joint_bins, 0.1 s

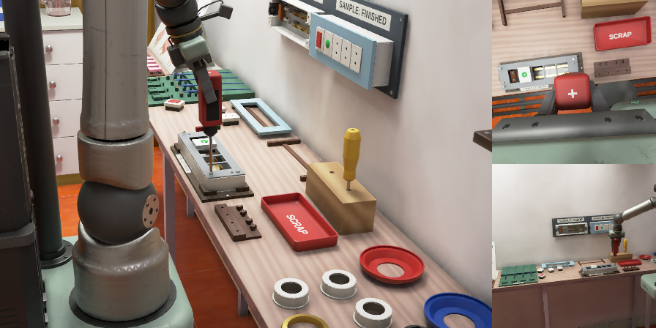R joints -51 1 16 114 -21 60 79, 266 350 230, 33 -2 -95, -3 -100 1, 42. Torso joints 412. Base. Camera -53 -848 619, 29 87 -40, 95 -31 3

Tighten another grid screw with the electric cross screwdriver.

128 128 128 128 128 128 128 66 128 128 128 128
